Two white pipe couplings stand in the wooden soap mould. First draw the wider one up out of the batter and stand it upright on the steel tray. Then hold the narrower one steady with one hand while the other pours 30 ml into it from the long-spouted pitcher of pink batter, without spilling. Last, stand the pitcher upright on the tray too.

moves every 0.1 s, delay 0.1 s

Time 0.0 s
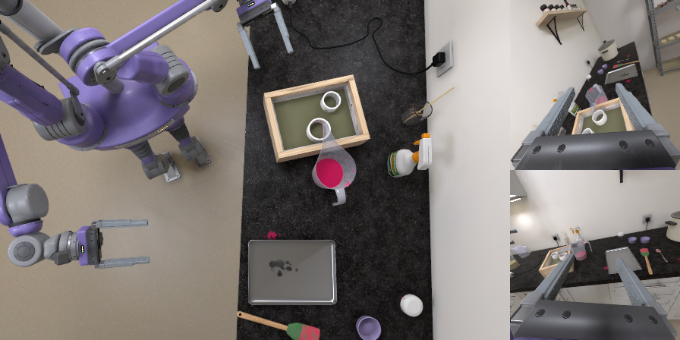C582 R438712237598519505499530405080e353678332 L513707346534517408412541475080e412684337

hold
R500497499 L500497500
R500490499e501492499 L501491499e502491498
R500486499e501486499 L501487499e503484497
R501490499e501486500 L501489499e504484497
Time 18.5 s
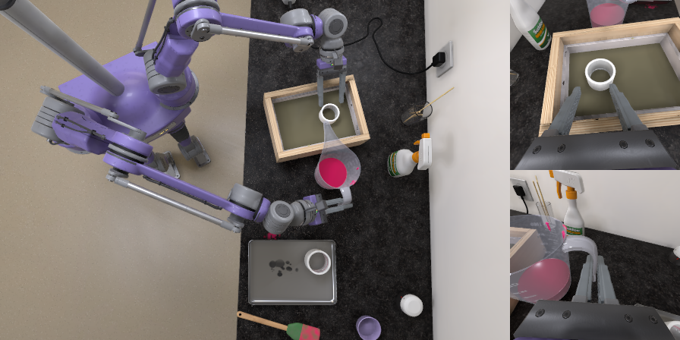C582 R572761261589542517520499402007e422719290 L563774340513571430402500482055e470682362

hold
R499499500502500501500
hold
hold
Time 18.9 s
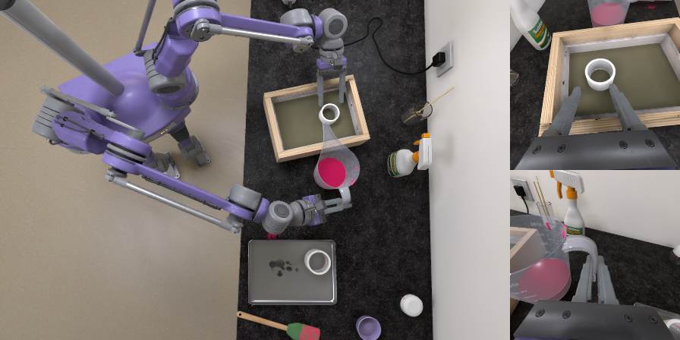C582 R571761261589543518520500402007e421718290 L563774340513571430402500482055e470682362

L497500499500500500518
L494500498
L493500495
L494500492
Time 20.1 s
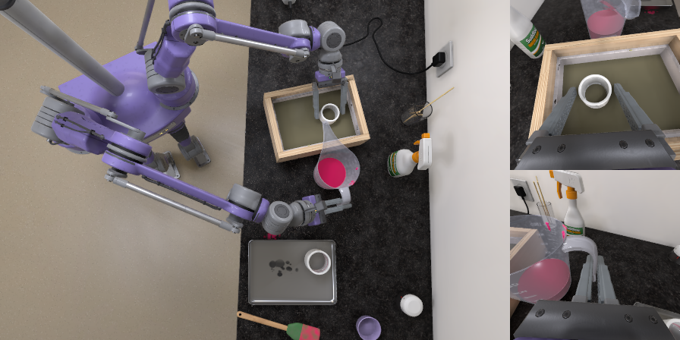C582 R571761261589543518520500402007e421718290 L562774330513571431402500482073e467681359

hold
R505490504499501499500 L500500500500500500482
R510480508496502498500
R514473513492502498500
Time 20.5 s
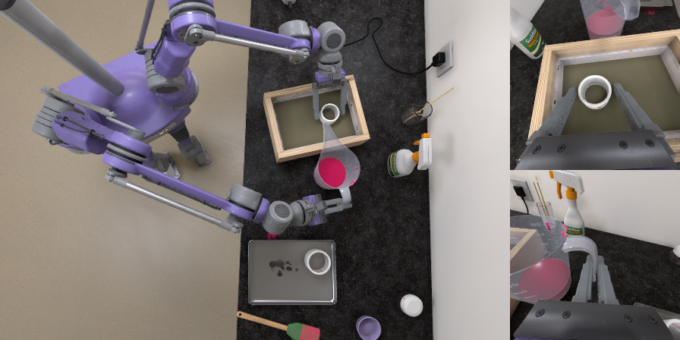C582 R572759261589542517519499402007e422718291 L562774330513571430402500482073e467681359

R515471514490502497500
R512476512489502497500
R508484510489502497500
R504491507489501497500
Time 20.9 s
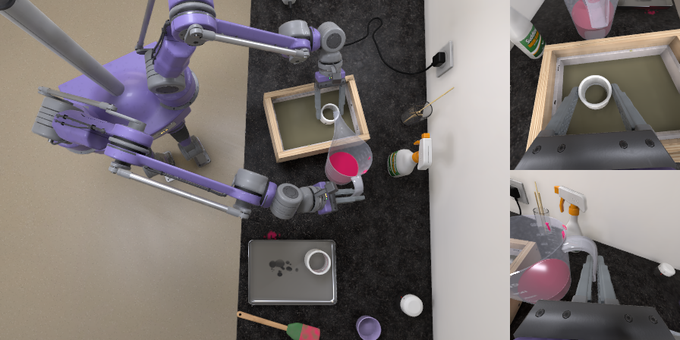C582 R578749266591541508516483403007e423717296 L562774330513571430402500482059e467681359

R501496506490500498500 L500499500500500500494
R499500504490500498500
R499501505490500498500
R499501505491500498500
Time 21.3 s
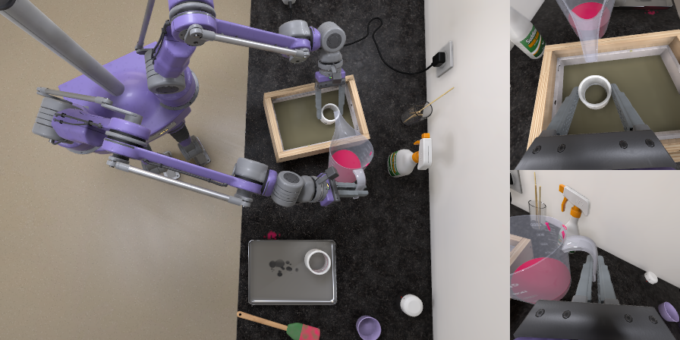C582 R579747269592538500514466407007e422713299 L562774330513571431402500482059e467681359

R499500503494500499500
R499500501497500499500
hold
hold
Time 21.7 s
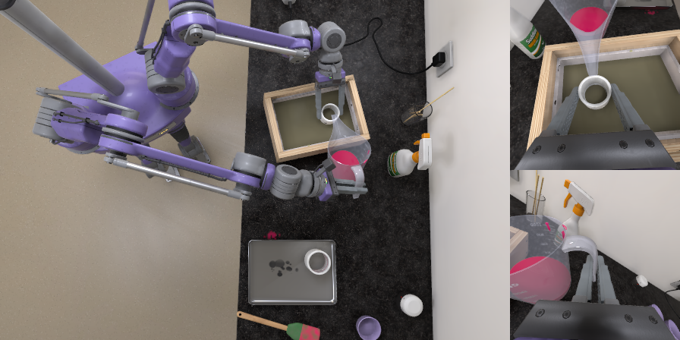C582 R579747270593536496513455411007e421711300 L562774330513571430402500482059e467681359

R499494504497500500500
R499488506493500499500
R498485508493500498500
R498487506494500498500
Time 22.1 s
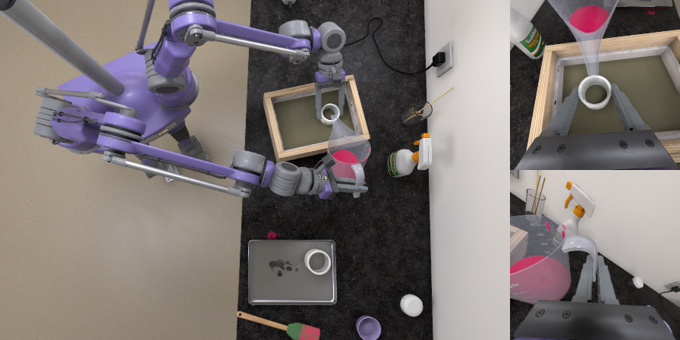C582 R579745271594535494513450414007e420710301 L562774330513571431402500482059e467681359

R499489505495500498500
R499491504496500498500
R499494504497500499500
R499495503498500500500
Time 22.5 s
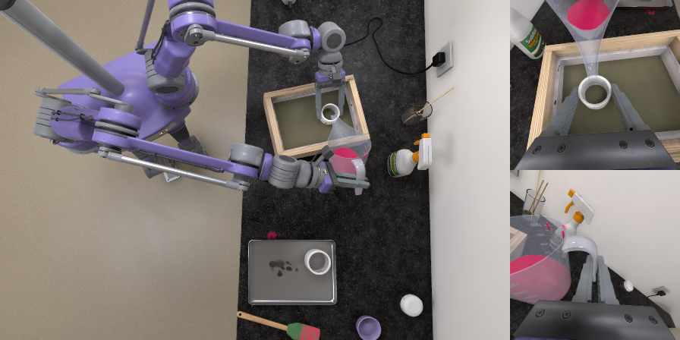C582 R578740273595531491511442419007e419707303 L562774330513571431402500482059e467681359

hold
hold
hold
hold
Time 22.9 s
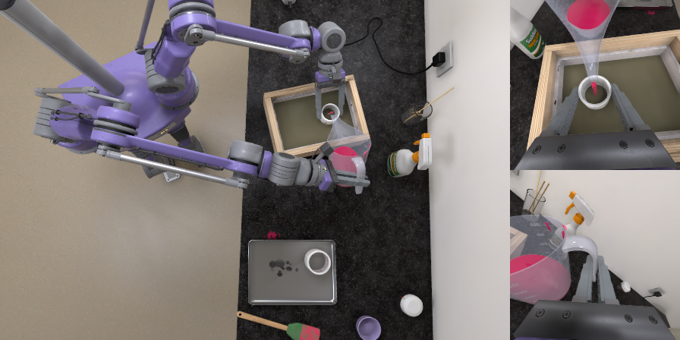C582 R578739274595531490511440420007e418706304 L562774330513571430402500482059e467681359

hold
hold
R500499500500500500500
hold
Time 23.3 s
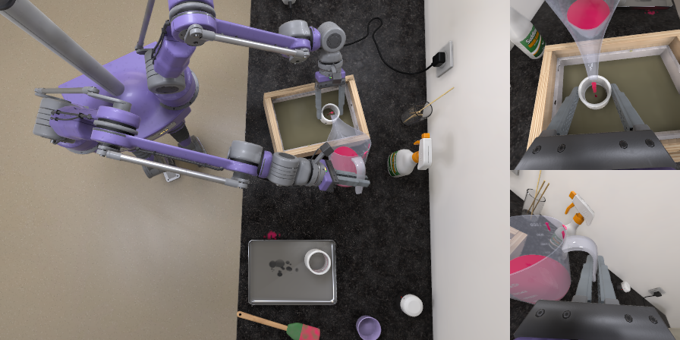C582 R578739274595531490511440420007e418706303 L562774330513571430402500482059e467681359

hold
hold
hold
hold
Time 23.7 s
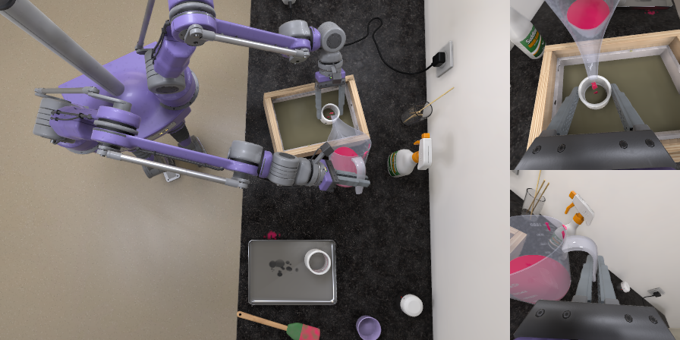C582 R578739274595531490511440421007e418706304 L562774330513571431402500482059e467681359

hold
hold
hold
hold
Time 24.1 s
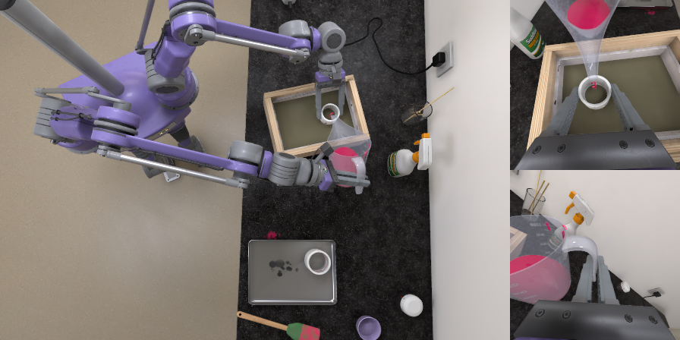C582 R578739274595531490511440421007e418706304 L562774330513571431402500482059e467681359

hold
hold
hold
hold
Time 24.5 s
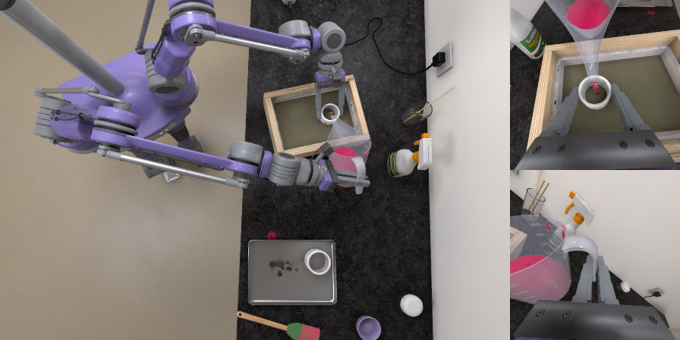C582 R578739274595531490511440421007e418706304 L562774330513571431402500482059e467681359

hold
hold
hold
hold
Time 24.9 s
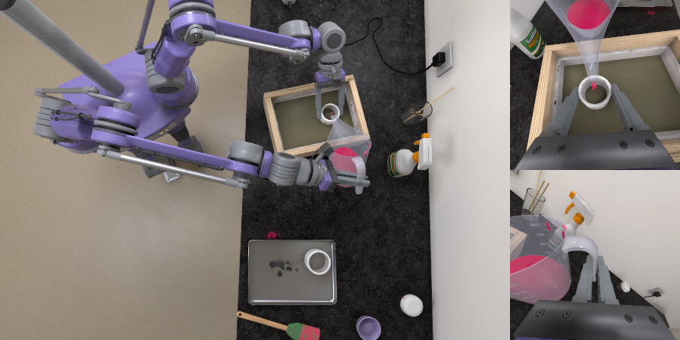C582 R578739274595531490511440421007e418706304 L562774330513571431402500482059e467681359

hold
hold
hold
hold
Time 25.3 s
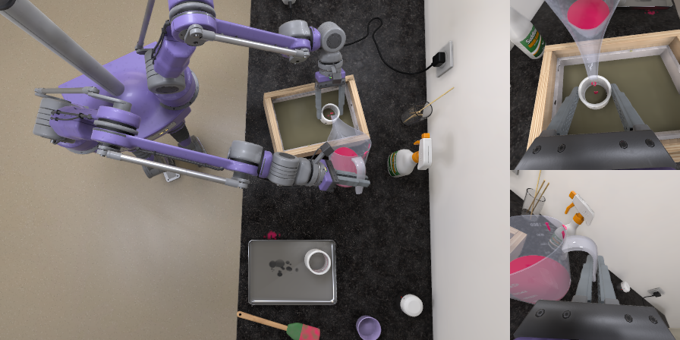C582 R578739274595531490511440421007e418706304 L562774330513571431402500482059e467681359

hold
hold
hold
hold
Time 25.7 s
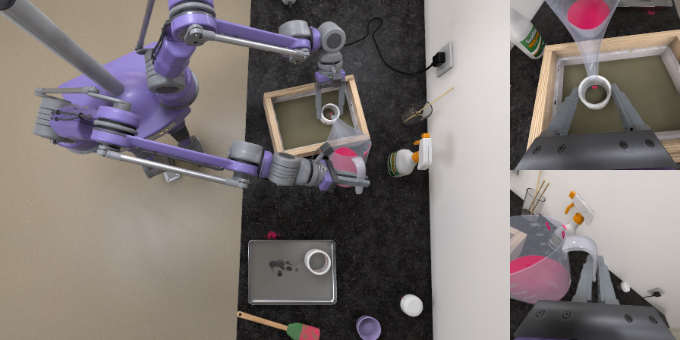C582 R578739274595531490511440421007e418706304 L562774330513571431402500482059e467681359

hold
hold
hold
hold
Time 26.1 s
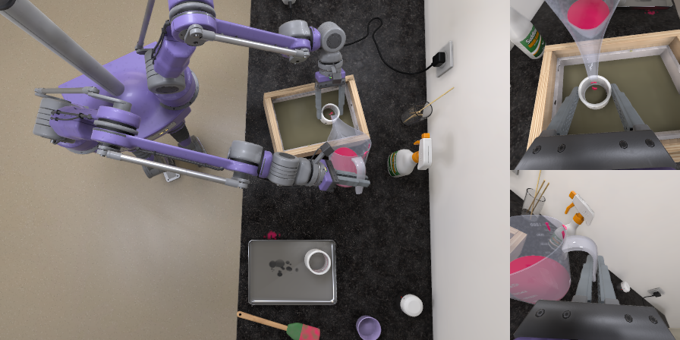C582 R578739274595531490511440421007e418706304 L562774330513571431402500482059e467681359

hold
hold
hold
hold
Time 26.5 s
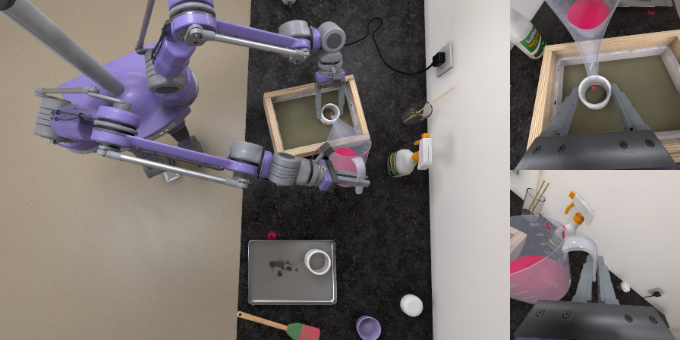C582 R578739274595531490511440421007e418706304 L562774330513571431402500482059e467681359

hold
hold
hold
hold
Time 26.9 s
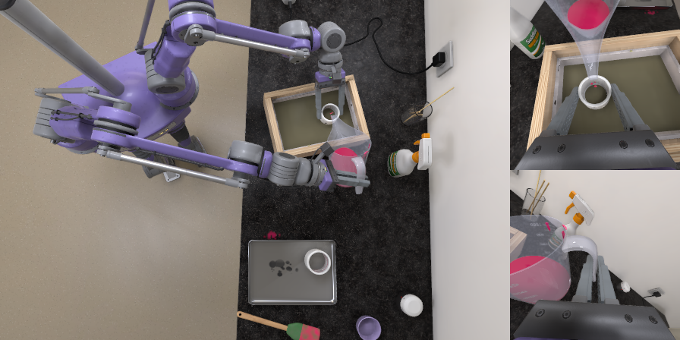C582 R578739274595531490511440421007e418706304 L562774330513571431402500482059e467681359

hold
R499501500501500500500
R500506497504500500500
R501511494508500501500
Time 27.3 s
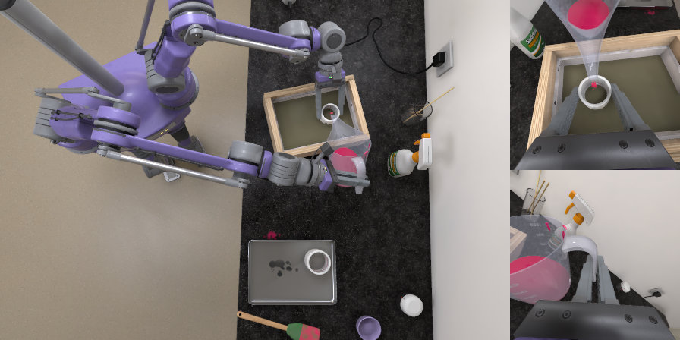C582 R578739274595531490511440421007e418706303 L562774330513571431402500482059e467681359

R501514492510500502500
R501514492510500503500
R500511494508500502500
R500507496505500501500
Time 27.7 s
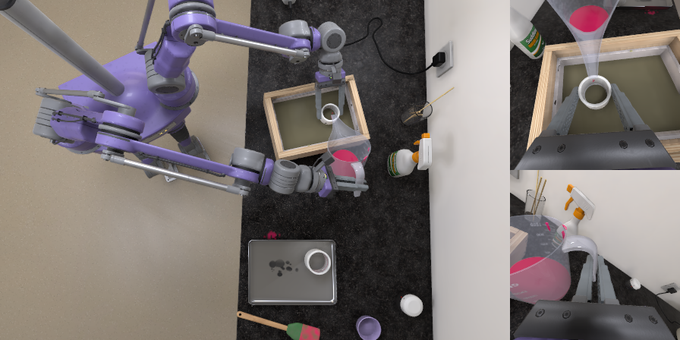C582 R579745271594534494512451414007e420710301 L562774330513571431402500482059e467681359

R500503498503500501500
hold
hold
hold
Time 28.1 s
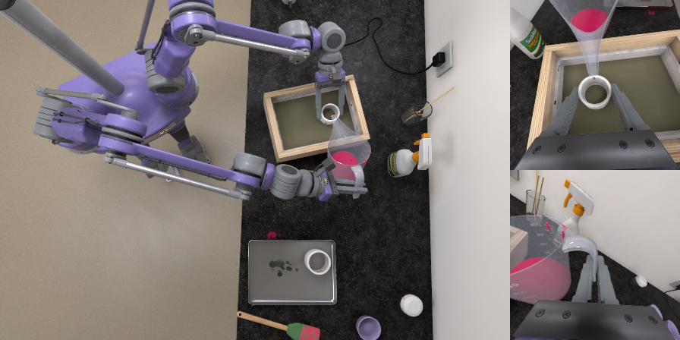C582 R579747270593536496513455412007e421711300 L562774330513571431402500482059e467681359

R500499499505500501500 L499500500500500500514
R500499497509500501500
R500499494513500502500 L500500500
R497499492515500503500
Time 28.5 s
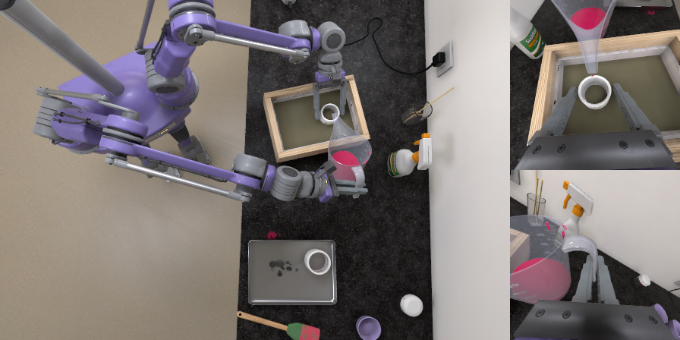C582 R579747270593537498513461409007e421712299 L562774330513571430402500482073e467681359

R487499486516501503500
R476501481516502503500
R465502476512503502500
R458503475508503501500 L499498501
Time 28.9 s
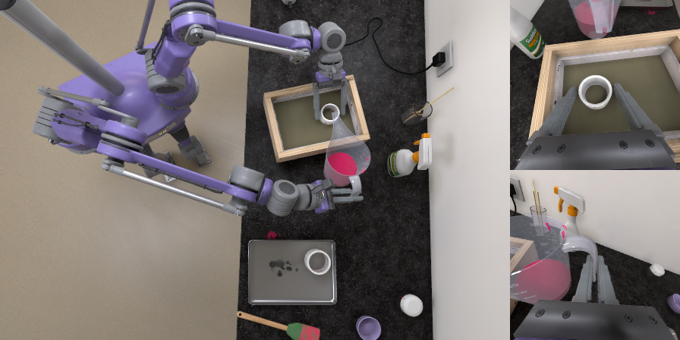C582 R574747264591540505513482402007e419711296 L562774330513571430402500482073e467681359

R454504474505503501500 L498491506
R454505474504503501500 L497482512
R454505473503503500500 L497470518
R455505472503503500500 L496461521
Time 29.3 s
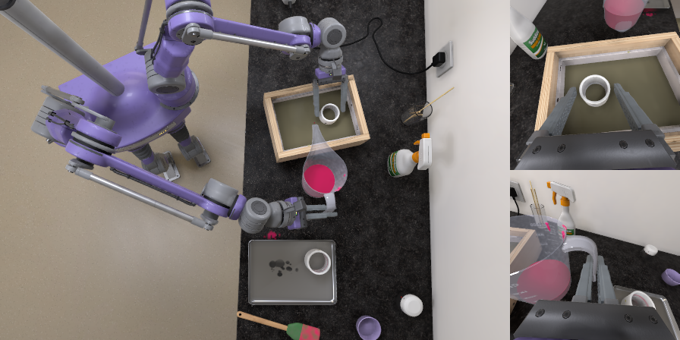C582 R555749253591541505509491401007e407699293 L562770333513571431402500482073e465680359

R457505468503504501500 L496456519
R460505465503504501500 L497457515
R464506461503504500500 L498466510
R468506458503504500500 L499477506
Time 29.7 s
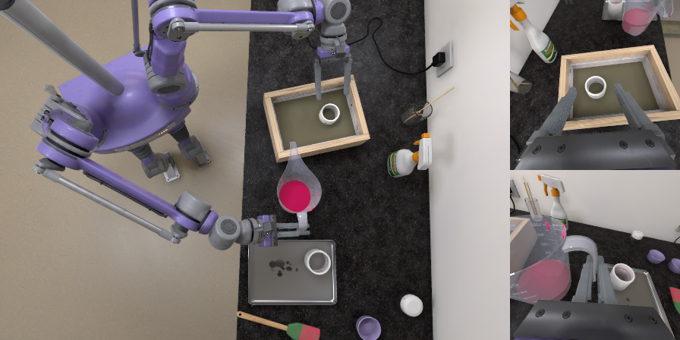C582 R537751240591541501504493400007e397692291 L560752341513571431402500482073e457677360

R474506455503504501500 L500489503
R479506452504504501500 L500497501
R484506449504504500500
R488506448503504500500
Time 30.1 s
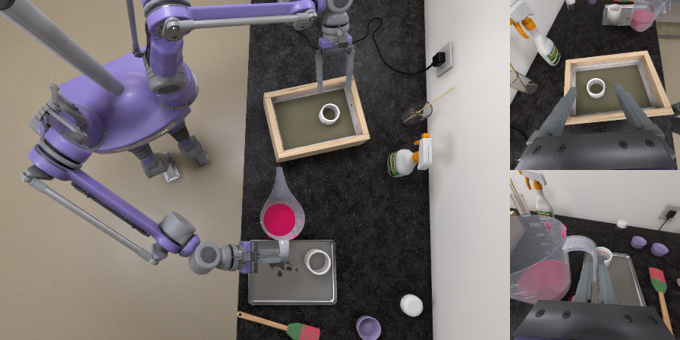C582 R525754221591542498499497400007e394694285 L560746342513571431402500482073e455676360

R492505447503504500500
R494505448503504500500
R494506449503504500500
R494508452503504500500
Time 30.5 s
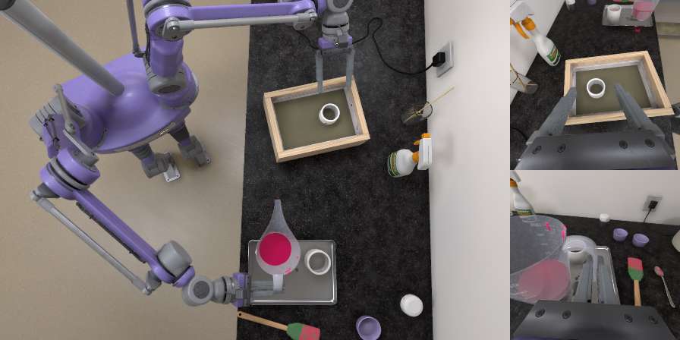C582 R521757198591542494493501400007e396702274 L560746342513571431402500482073e455676360

R495515462503503500500
R497522475502502499500
R499524488
R500522497501501500500
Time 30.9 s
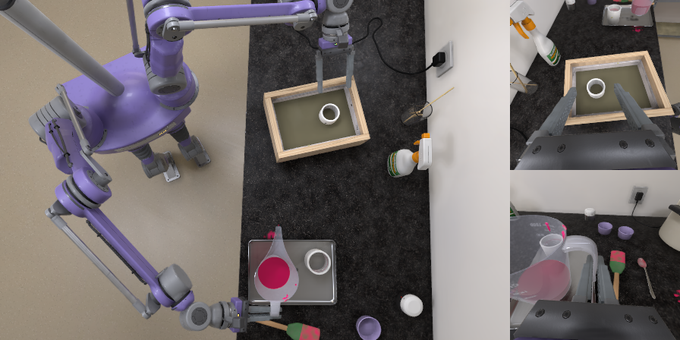C582 R519763182590542492489504401007e399714266 L560746342513571431402500482073e455676360

R500517501
R500510501
R499504500
hold
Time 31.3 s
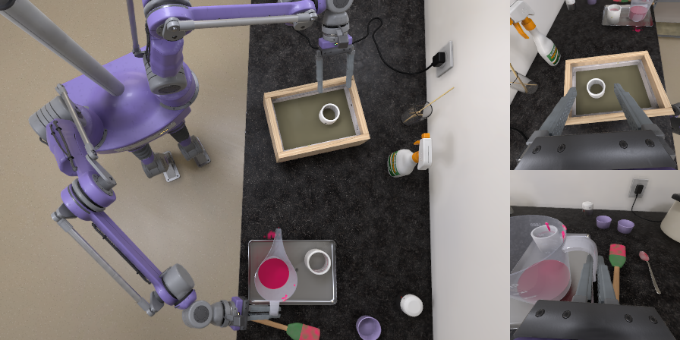C582 R519771181590542491488504401007e400717264 L560746342513571431402500482073e455676360

R500502501
hold
R500502501499499501527
hold
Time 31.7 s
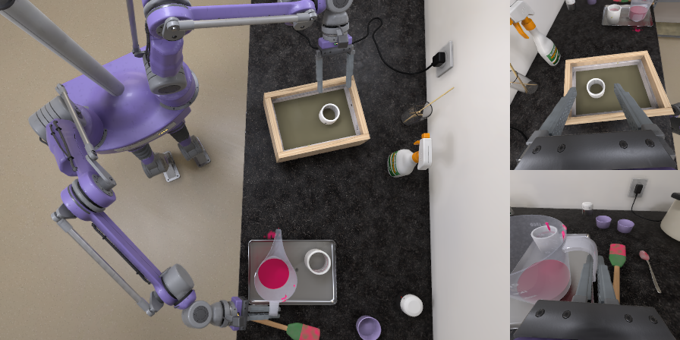C582 R519771181591541491488505401007e400717264 L560746342513571431402500482073e455676360

hold
hold
hold
hold
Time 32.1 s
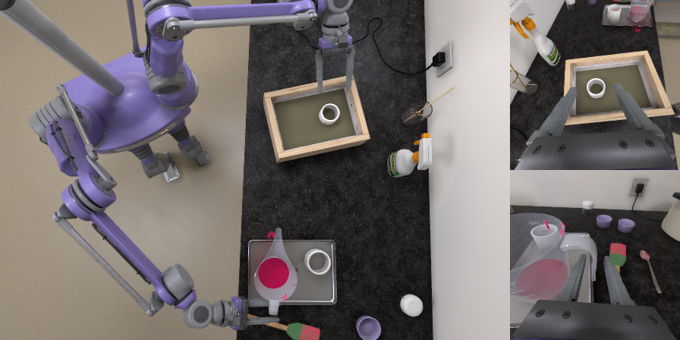C582 R519771181590542491489504401034e400717264 L560746342513571431402500482073e455676360

R491496501
R481491502
R469485503
R463480503
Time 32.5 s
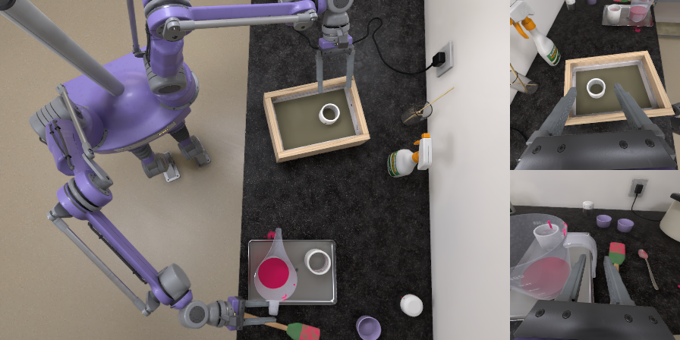C582 R515770181590542491489504401034e397714265 L560746342513571431402500482073e455676360

R463474503
R469472503
R478475502
R485482501
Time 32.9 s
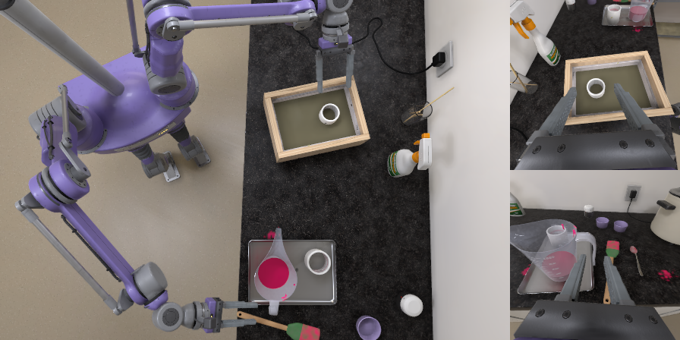C582 R500759183590542491489503401034e389702270 L560746342513571430402500482073e455676360

R493491500
hold
hold
hold
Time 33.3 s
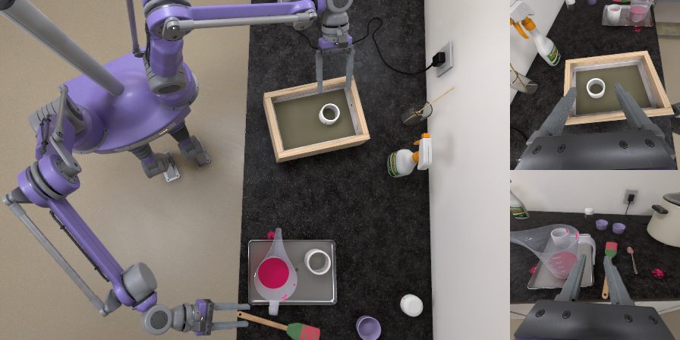C582 R496755183590542491489504401034e386698272 L560746342513571431402500482073e455676360

hold
hold
hold
hold
